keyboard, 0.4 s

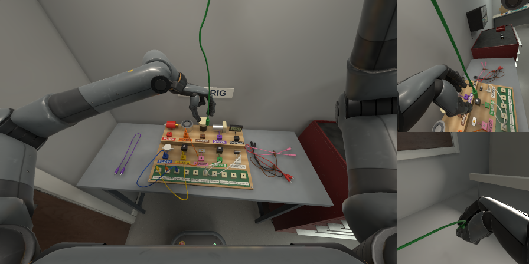R 25 -129 397, -53 43 73, -62 -79 1, 4, tips 16 35 123, 24 56 124, 6 54 125, -14 43 56. L 22 329 374, 21 95 -22, -80 4 -59, 37, tips 17 -20 124, 26 -73 125, 6 -74 125, -13 -40 67. Base. Head 0 49. Camera 643, 0 75 66, 100 0 0

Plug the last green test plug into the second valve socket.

R> x4 L> a1 f1 s2 i1 q1
